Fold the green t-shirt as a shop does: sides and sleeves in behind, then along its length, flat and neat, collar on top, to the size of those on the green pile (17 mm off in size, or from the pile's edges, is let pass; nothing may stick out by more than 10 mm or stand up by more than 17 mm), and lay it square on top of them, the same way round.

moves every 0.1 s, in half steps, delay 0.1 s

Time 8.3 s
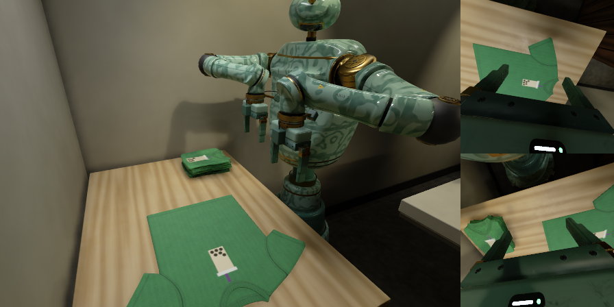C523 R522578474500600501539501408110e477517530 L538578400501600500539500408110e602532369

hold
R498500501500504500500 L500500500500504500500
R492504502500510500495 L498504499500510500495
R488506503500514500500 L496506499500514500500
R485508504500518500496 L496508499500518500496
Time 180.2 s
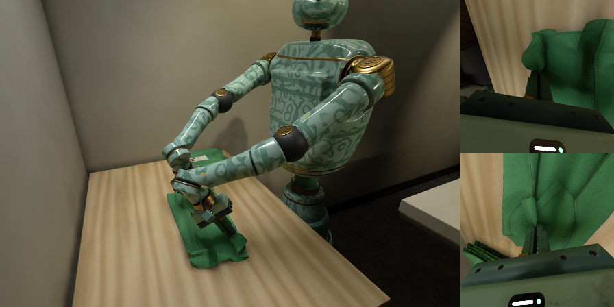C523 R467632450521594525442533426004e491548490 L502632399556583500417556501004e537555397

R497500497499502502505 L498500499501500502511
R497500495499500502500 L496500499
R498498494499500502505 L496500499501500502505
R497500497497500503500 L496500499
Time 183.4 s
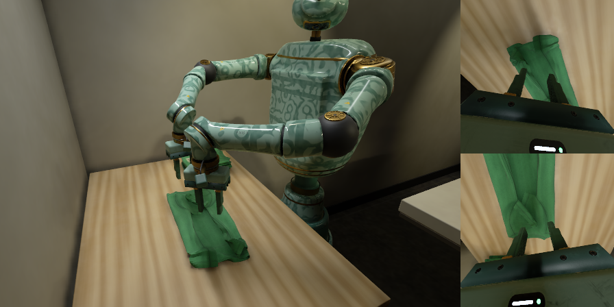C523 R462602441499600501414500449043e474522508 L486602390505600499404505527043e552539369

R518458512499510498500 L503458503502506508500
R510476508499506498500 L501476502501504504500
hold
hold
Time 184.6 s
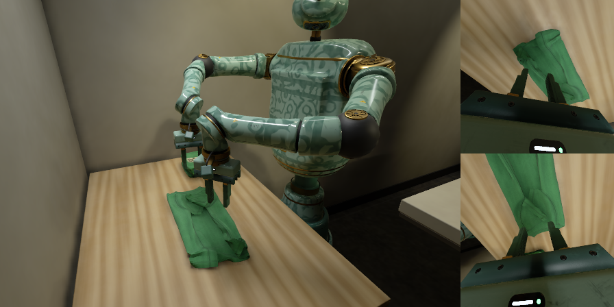C523 R467598446500600500404500471043e472519515 L493598390503600503410501543037e559538364

R512532513500532500497 L539530500506524492496
R512534513500534500500 L539532498506526492500
R512536513498536501500 L537534501506526492495
R512538513498536501500 L535536501508526492500
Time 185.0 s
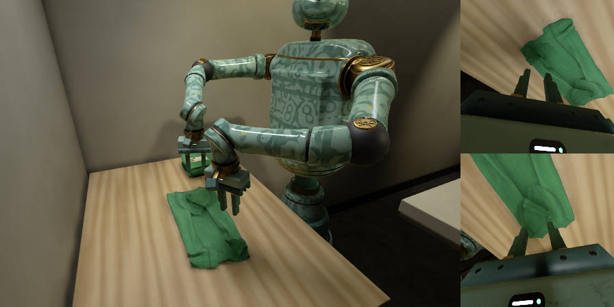C523 R470604449500600501400500493040e471523516 L500604390509599507419503558029e563542363

R511540512500536500500 L535536501508528492496
R509540510500536500500 L531536500509528494500
R508540506500536500497 L529536501507526494496
R506540507500536500500 L525536502506526492500
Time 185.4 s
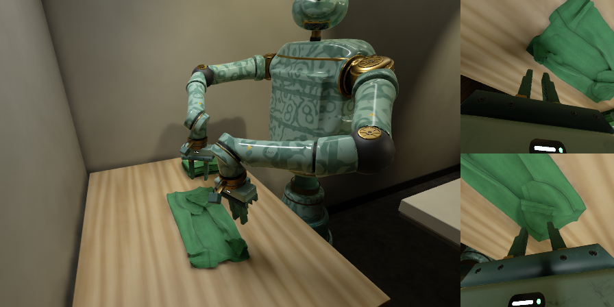C523 R472613451500600500402500520040e471529518 L507612390516598510432503573020e567546363

R505538505500534500500 L521534503506526492497
R503536503500530500500 L519532503507524494500
R502534501500528500500 L517530502505520495500
R502530501498526501500 L515526502505518495500
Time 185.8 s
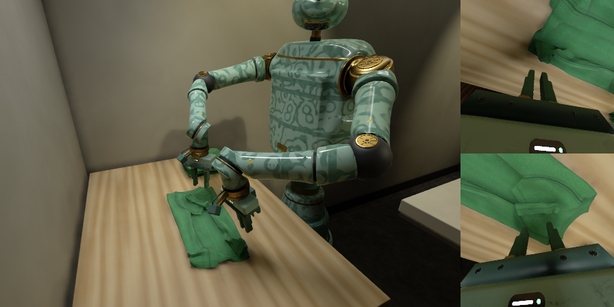C523 R473621452500600501410500543037e472535518 L512619390523597511447503584013e567550364

R501526502498522501500 L511524503505518495497
R501522502500518500500 L507520502503514497500
R500518500500516500500 L505516503501512498500
hold
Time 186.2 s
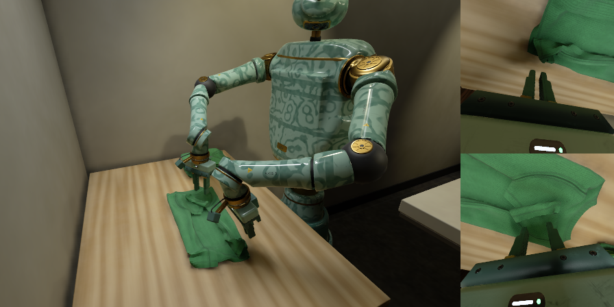C523 R473627452500600500418500557037e473540518 L514625391528595512458501591010e567553366

L502502501
R500498500
hold
R500502500 L500500500
R499510498 L500510500502500499500
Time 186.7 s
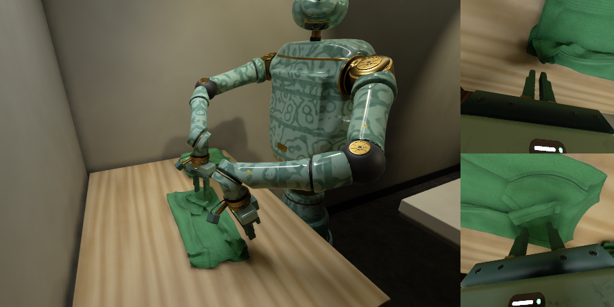C523 R473628452500600500420500561037e474541517 L515626391528595511460501592010e566554367

R497518497501502502500 L500518500
R497524495 L498524499501500502500
R494526493 L496522499
R494522491 L491518496499500502500
